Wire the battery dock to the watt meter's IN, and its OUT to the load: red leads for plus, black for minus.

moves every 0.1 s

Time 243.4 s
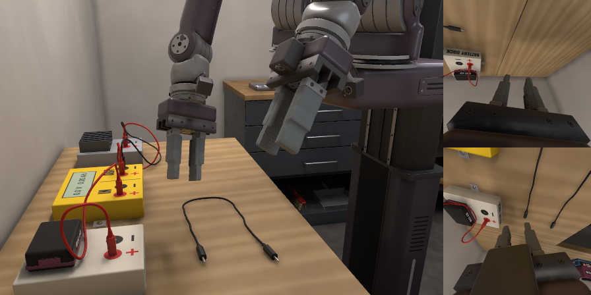C518 R483564398499587451587526543031e507454458 L515535356459577450544469416031e548423396

R521524461482513472500
R516530472485511475500
R510531482488509480500
R506525491492505488500
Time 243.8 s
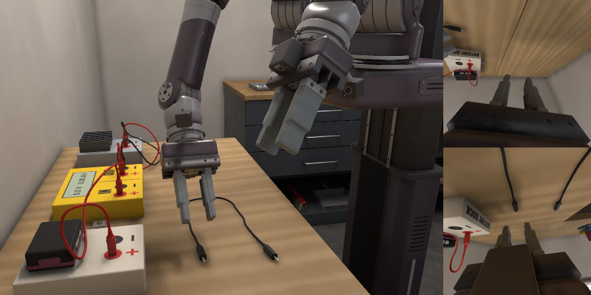C518 R489575387517575436596502527031e501473454 L515536356459577451544469416031e548423396

R503518498497502495500
R501510502499501498500
hold
hold
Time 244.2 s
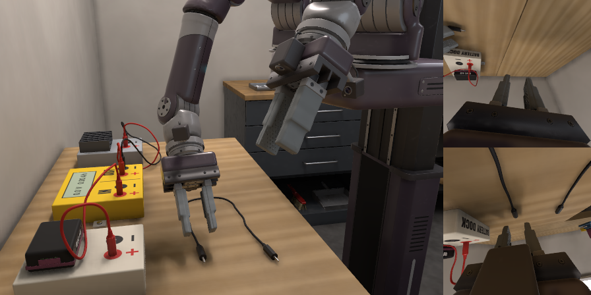C518 R489581387519572433597498525031e500480453 L515535356459577450544469416031e548423396

hold
hold
hold
L501499502
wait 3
R501504501500500501500
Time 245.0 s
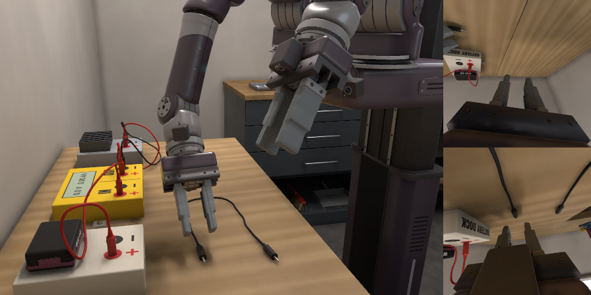C518 R489581387519572433597498525031e500480453 L515536356459577450544469416031e548423396

R501508501500501502500
R501512501
R501513501500500501500
R501513501500500501500
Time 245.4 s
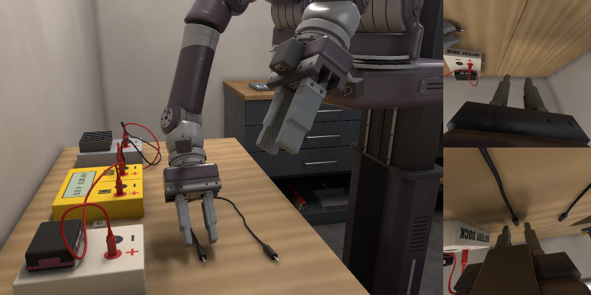C518 R489586387517572433597500525031e501484453 L515536356459577450544469416031e548423396

R501511501
R501507501
R500502501
hold
hold
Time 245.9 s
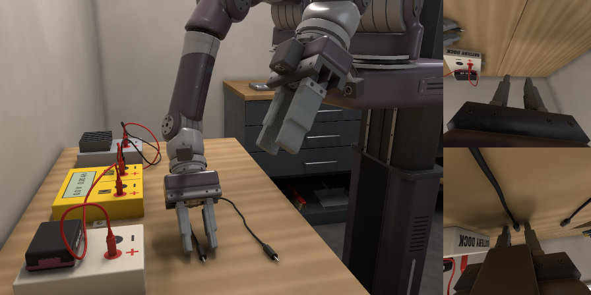C518 R489589386517572433597500525031e501487452 L515536356459577450544469416031e548423396

R501500501500500500469
hold
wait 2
R501499501
R501496501
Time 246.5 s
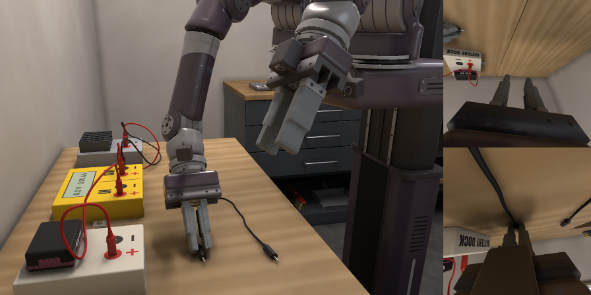C518 R489589386517572433597500525011e501487452 L515536356459577450544469416031e548423396

R501487501
R501475501
R500465501501497505500
R498458501502492512500
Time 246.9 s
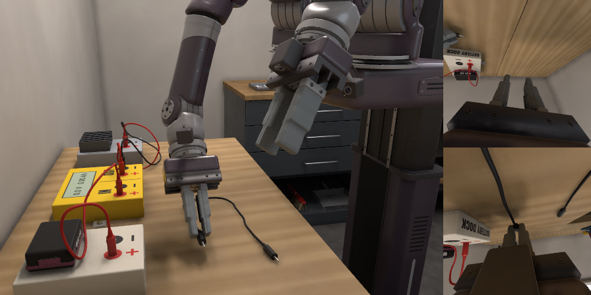C518 R489580386515573433597503526011e502478453 L515536356459577450544469416031e548423396

R496457501502487519500
R493460500502482525500
R488468498502480528500
R484478497502481529500
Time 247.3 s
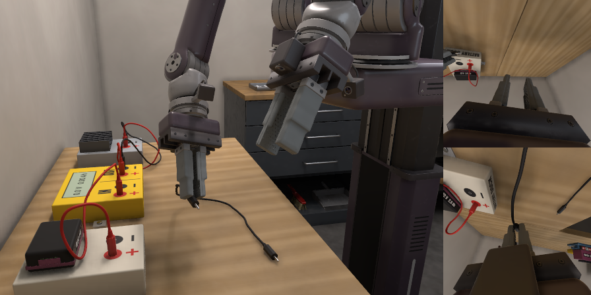C518 R485563386504578438581533548011e507462455 L515536356459577450544469416031e548423396

R481488496502482530500
R479495496503483530500
R477498496505484530500
R477499496507484530500
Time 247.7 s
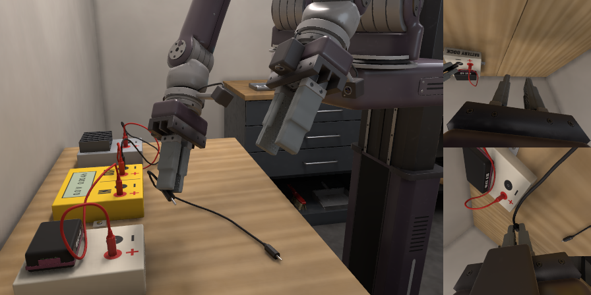C518 R476560384484579441544559568011e511463457 L515536356459577450544469416031e548423396

R476499496509485529500
R476499497512485529500
R477499497514485528500
R479499497516486528500
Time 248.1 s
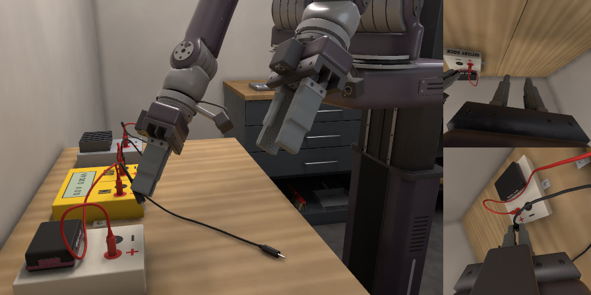C518 R465560382463578449500555583011e513468455 L515536356459577450544469416031e548423396

R481498498518486527500
R484498499519485527500e505508486 Le500500499
R488500500520486525500e507512488
R492503502519488522500
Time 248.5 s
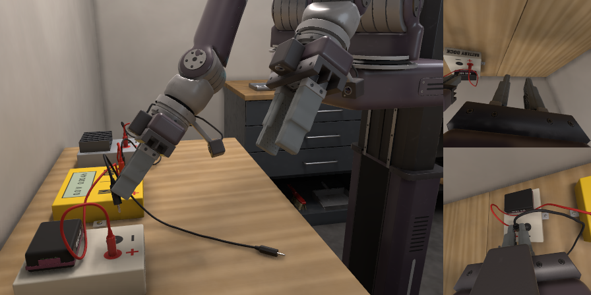C518 R458560381443572460465523591011e515471449 L515536356459577450544469416031e548423396

R496510502515491516500
R498519502510495509500
R500521502505498504500
R501518502502499501500
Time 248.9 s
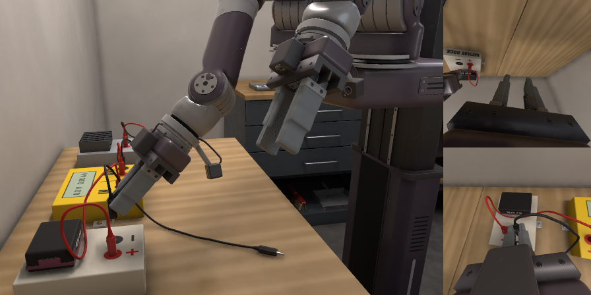C518 R457567381435569467455501589011e516479445 L515536356459577450544469416031e548423396

R501512502
R501505501
R500500501500500500500
hold
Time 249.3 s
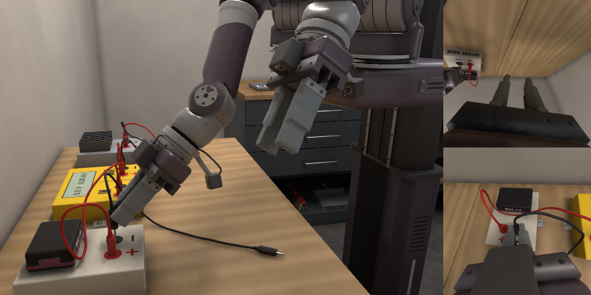C518 R457571381435569467455500589011e516482444 L515536356459577450544469416031e548423396

hold
R501499501
hold
R501500501
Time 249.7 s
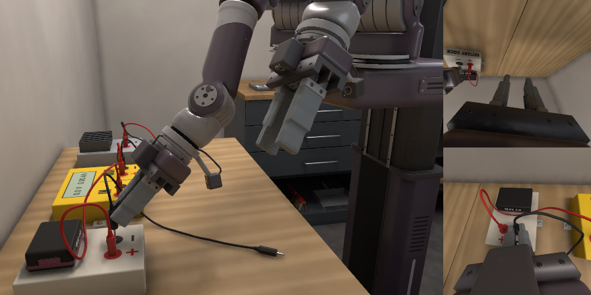C518 R457571381435569467455500589011e516482444 L515536356459577450544469416031e548423396

R500502501
R500503501
R500504501
R501504501
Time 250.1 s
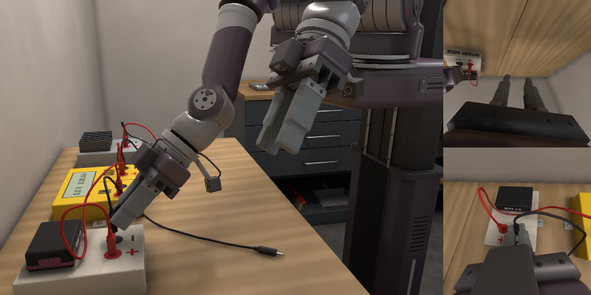C518 R456572381435569467455500589011e515483444 L515536356459577450544469416031e548423396

R501504502
R501504502
R501505502
R501506501
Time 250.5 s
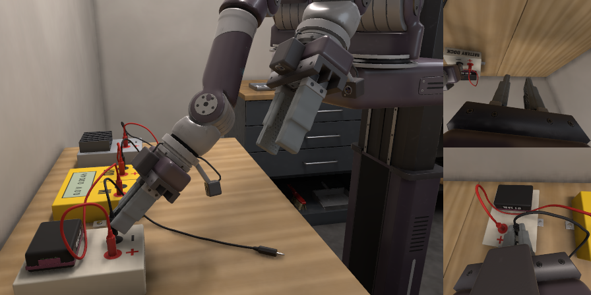C518 R456574381435568467455500589011e515485444 L515535356459577450544469416031e548423396

R501508501
R501508502
R501509502
R501511502
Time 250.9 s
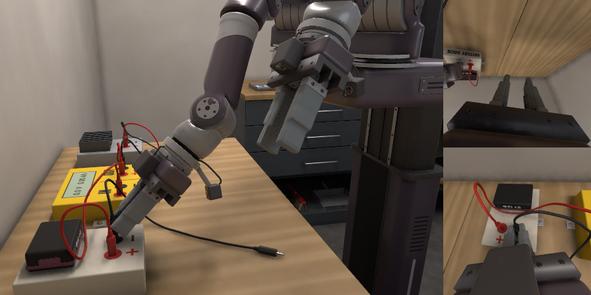C518 R456575381434568467455500589011e516487444 L515535357459577450544469416031e548423396

R501513501
R501514502
hold
R500509502
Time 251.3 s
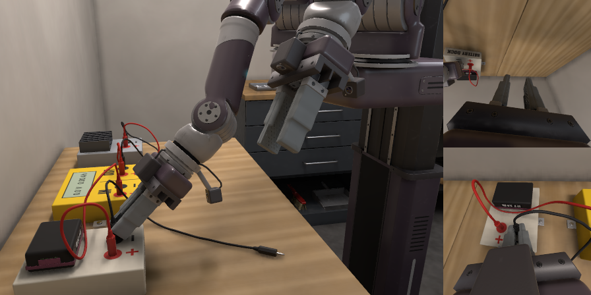C518 R456576381434567467455500589011e516488444 L515535357459577450544469416031e548423396

R501506502
R501503502
R501501502
R501498502
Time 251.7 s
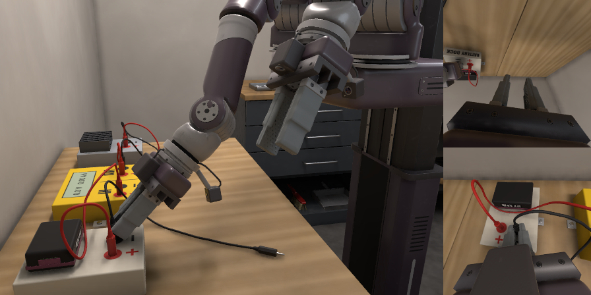C518 R456576381435568467455500589011e515487444 L515536356459577451544469416031e548423396

R501497502
hold
hold
R501497501500500500520 L506496500500499499500
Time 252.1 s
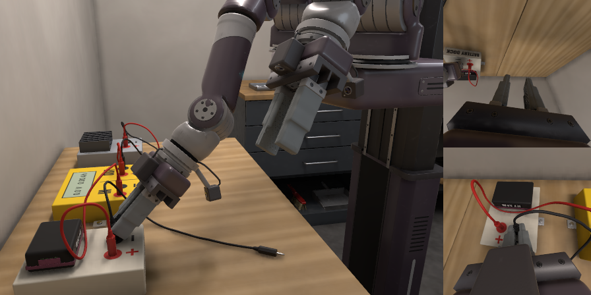C518 R456576381435569467455500589011e515487444 L515536356459577450544469416031e548423396

L513493498499498498500
R503494502 L526486492497496496500
R506491504 L538482487496495494500
R512482507500499500500 L546485485496493492500
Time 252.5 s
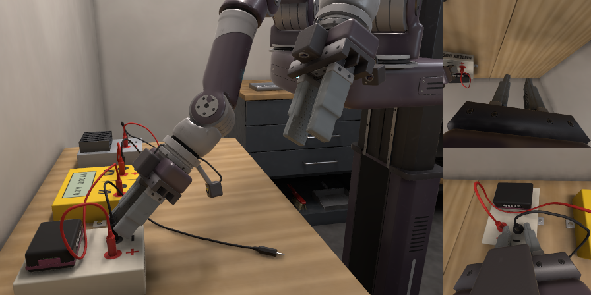C518 R457574382435569467455500589031e516484444 L525530352466577446546464419031e555419400

R517472509500498500500 L548490484496492492500
R519469510500498500500 L542494486496493493500
R519471510499498498500 L533498490497495494500
R518481507494500492500 L519500494498497496500
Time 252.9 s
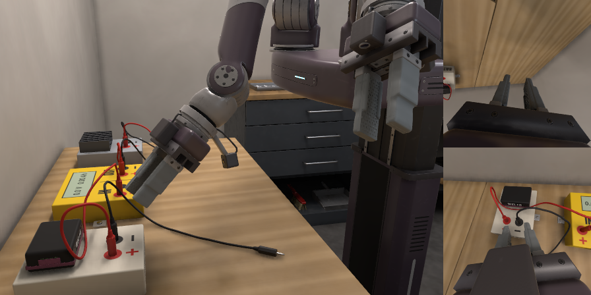C518 R465562385437569464452501588031e520470448 L542528346478577440549456425031e561418402

R517491503488503485500 L508499498499498498500
R521498500484506476500
R528500499483507469500
R537501500486507465500
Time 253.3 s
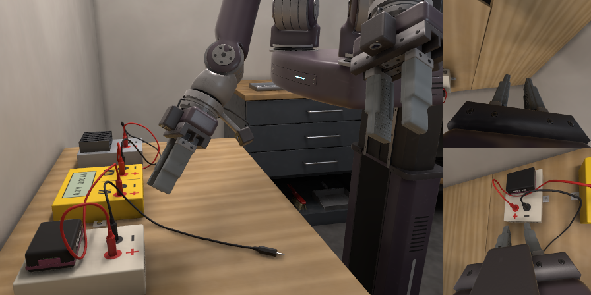C518 R473560385454576454461529587031e520464455 L544528345481577439550454426031e562418402

R545501500490507464500
R550500500495508463500
R552500500500508462500
R551504501505508462500
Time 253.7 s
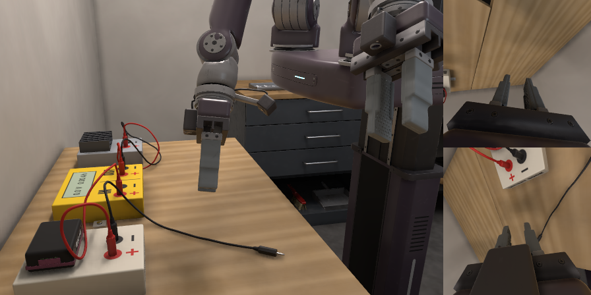C518 R495560385497585448499552585031e517458454 L544528346481577439550454426031e562418402

R548510504511508463500 L500500501
R542519506517508465500
R534527506521509467500
R523533506521508474500
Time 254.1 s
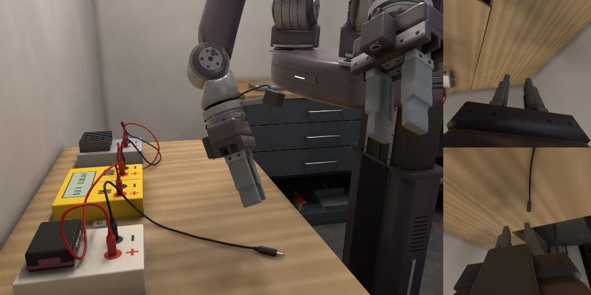C518 R513569386536587465532524592031e513466446 L544528345481577439550454426031e562418402

R514534506518506481500
R507527504511504489500
R503518503504502496500
R502509502
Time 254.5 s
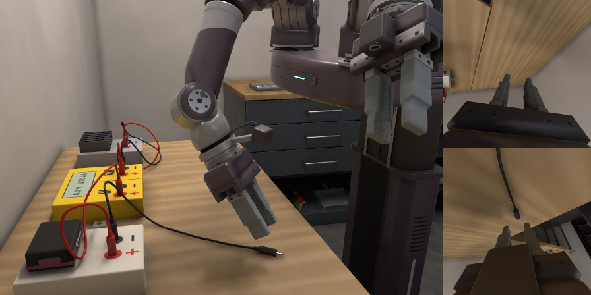C518 R516581387550584478540500592031e510483443 L544528345481577439550454426031e562418402

R501503501500500500500
hold
hold
R501504501
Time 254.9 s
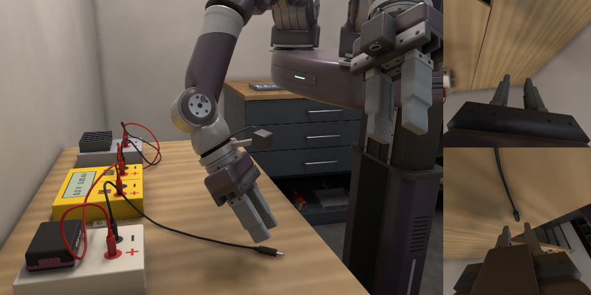C518 R516582387550584478540500592031e510484442 L544528345481577439550454426031e562418402

R502508502
R502511502
R501513502499499500500
R501513502
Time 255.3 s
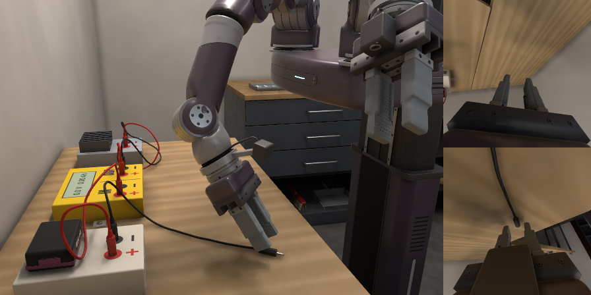C518 R517587387550584479539500592031e510489442 L544528345481577439550454426031e562418402

R500511501
R500507501
R500503501
hold
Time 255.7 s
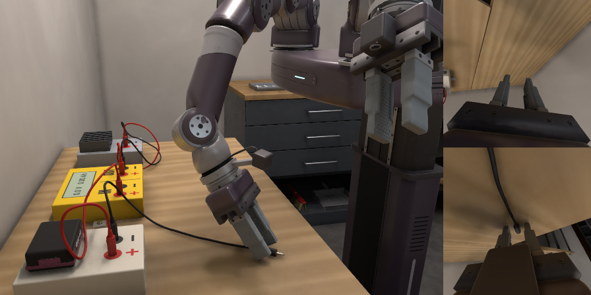C518 R517590387550584478539500592031e510492442 L544528346481577439550454426031e562418402

hold
hold
R500501501501500500470
hold
hold
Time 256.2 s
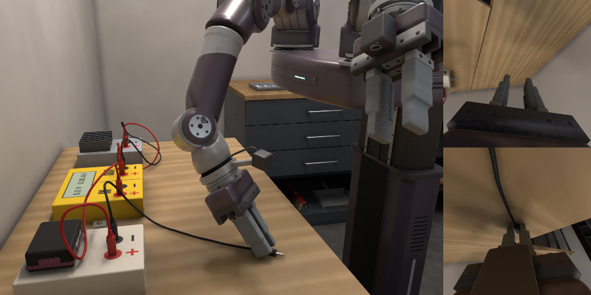C518 R517590387550584479539500592011e510492442 L544528345481577439550454426031e562418401

hold
R501500502
R501497502
R501488502500500501500
R500475502
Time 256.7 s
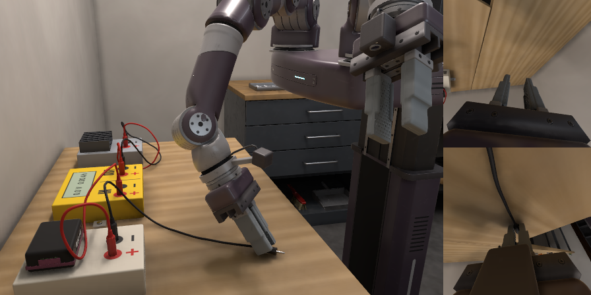C518 R517589387550584479539500592011e510489442 L544528345481577439550454426031e562418402

R493466507499499505500
R481460514498497514500
R468458521495495523500
R457460528493494531500
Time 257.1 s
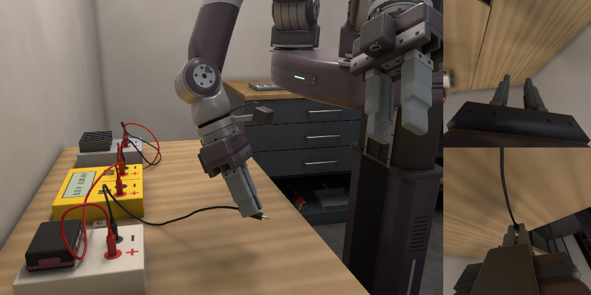C518 R509572392533591475535512593011e511467446 L544528345481577439550454426031e562418402

R453468530492494535500
R455479527491496534500
R456487525492498533500
R453493530495500534500
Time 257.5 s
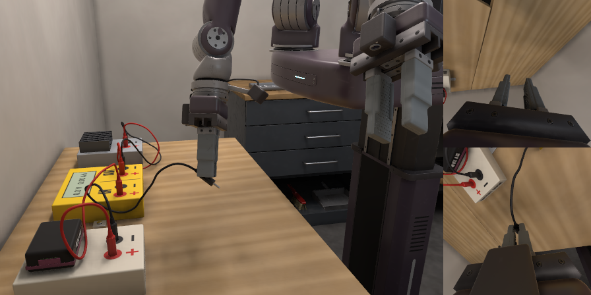C518 R489562403489592464517538591011e515451458 L544528345481577439550454426031e562418402

R449497535499500535500
R449497537503500535500e504512515 Le500500499
R449496536507500534500e497513503
R449496536510500533500e491516498
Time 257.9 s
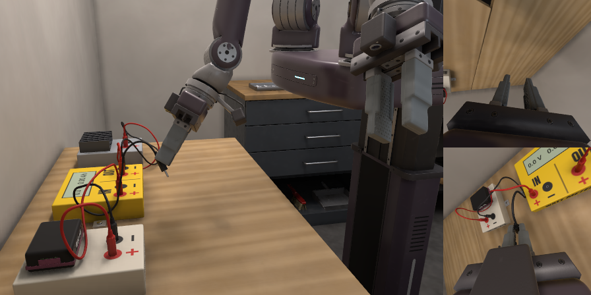C518 R470560416450579464498540592011e517455466 L544528346481577439550454426031e562418401

R451496535513499532500e489520497 Le500500500
R456500533515498529500
R464505529515497523500
R477514519513497514500
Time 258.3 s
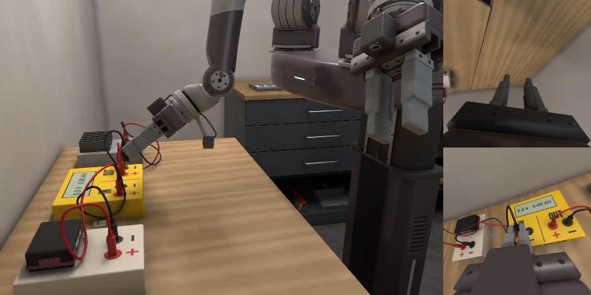C518 R448560431420555477482514597011e511465465 L544528345481577439550454426031e562418401

R490522510511498505500
R497522505508500501500
R500517502505500499500
R501509501
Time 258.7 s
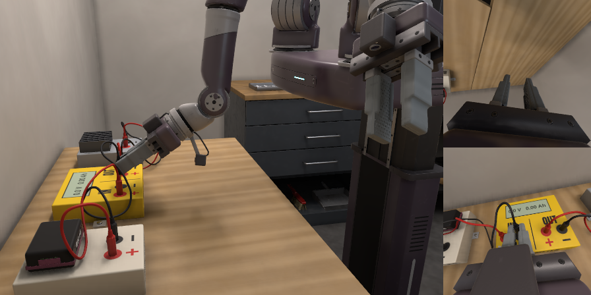C518 R445569433418554483480501598011e508473462 L544528345481577439550454426031e562418401

R501503502501500500500
hold
hold
hold
hold
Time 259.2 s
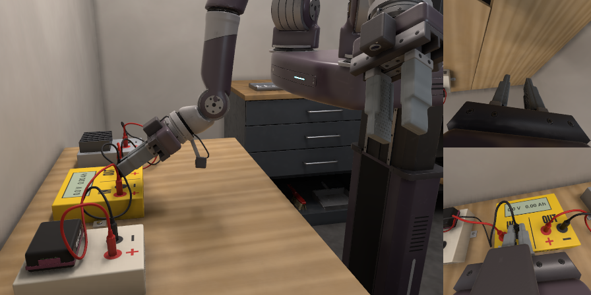C518 R445570434418554483480500598011e508474462 L544528345481577439550454426031e562418401

R500501500
R499503500
R500504500
R500504501
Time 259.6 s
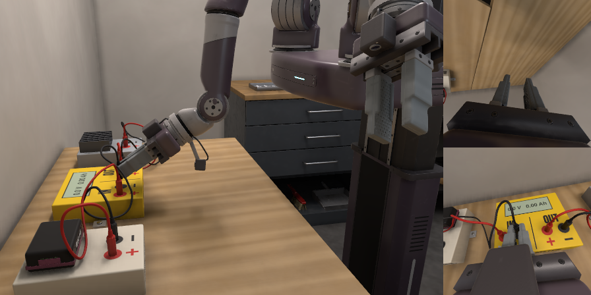C518 R445572433418554483480500598011e508476461 L544528345481577439550454426031e562418401

R501504501
R501504501
R500505501
R500506501
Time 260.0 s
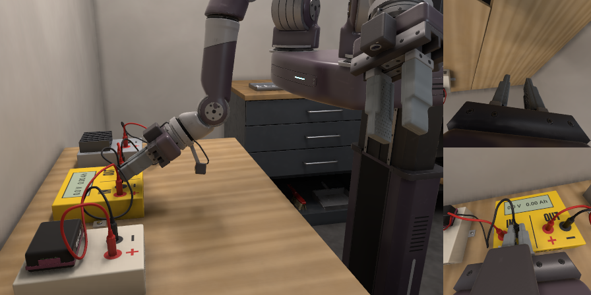C518 R445573433417554483480500598011e508478461 L544528345481577439550454426031e562418401

R500507501
R500507501
R500508501
R500510501
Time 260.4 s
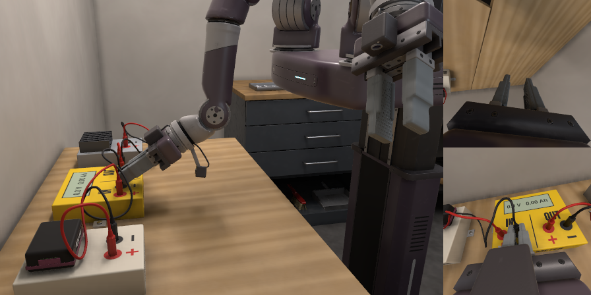C518 R445575433417553483480500598011e508480460 L545528346481577439550454426031e561418401

R500511501
R500511501
R500509501
hold
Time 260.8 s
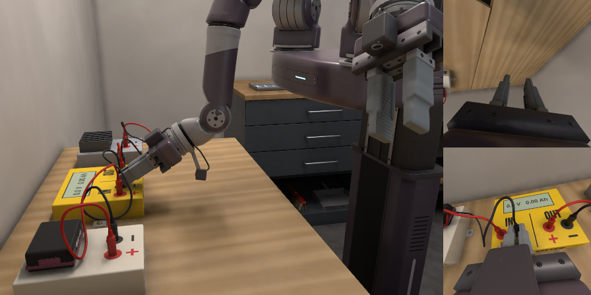C518 R445576433416552483481500598011e508481460 L545528346481577439550454426031e561418401

R500507501
R500505501
R500502501
R500500501
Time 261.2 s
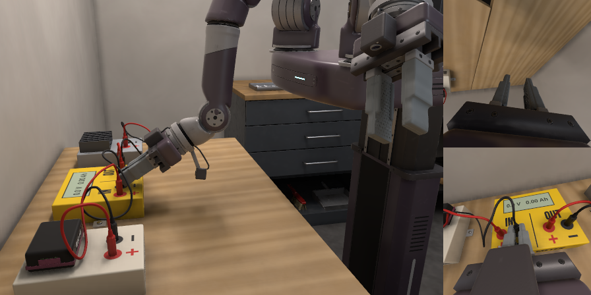C518 R445576433417553483480500598011e508480460 L544528346481577439550454426031e562418401

R500498501
R500497501
hold
hold
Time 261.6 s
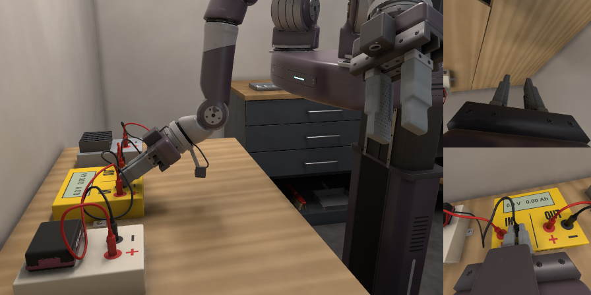C518 R445576433418555483480500598011e507479461 L544528345481577439550454426031e562418401

R501499501
hold
hold
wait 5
R501499501500500500520
